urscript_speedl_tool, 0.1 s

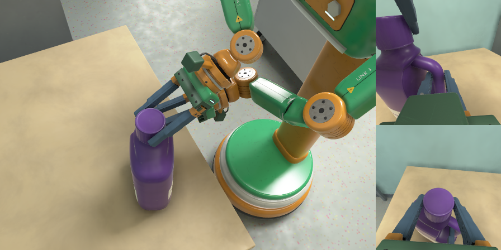R -42 564 336, -73 58 -37, -45 0 90, 57. L -44 656 405, -92 24 -31, -33 0 95, 24. Camera 834, 5 85 52, 100 -6 0

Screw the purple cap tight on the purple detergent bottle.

speedl(in_tool([0.000, -0.001, 0.000, -0.06, -0.01, 0.08]), a=5) # right
rq_move(105) # right
speedl(in_tool([0.000, 0.000, 0.000, 0.00, 0.00, 0.00]), a=5) # left
rq_move(255) # left
